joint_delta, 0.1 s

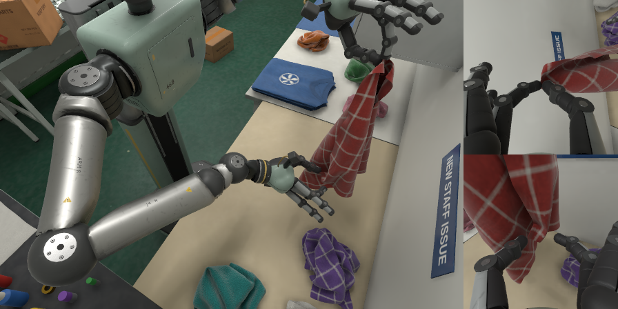R joints 81 57 -104 127 5 -40 172, 606 -77 1015, 82 48 -32, 51 -86 1, 39, tips 0 -29 145, 23 101 130, 0 28 146, -23 101 131. L joints 124 34 -81 110 -65 -14 142, 613 -6 1339, 78 -45 -43, -37 22 -90, 0, tips 0 11 144, 23 -77 145, 0 -6 144, -23 -77 145. Torso joints 707. Base. Camera 590 -464 1592, -32 49 -81, 87 49 -4

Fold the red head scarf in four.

R501500500499499502501501t500500500i500502499m500500500r500502498 Lt500490496i500500500m500511495r500500500 B500500500
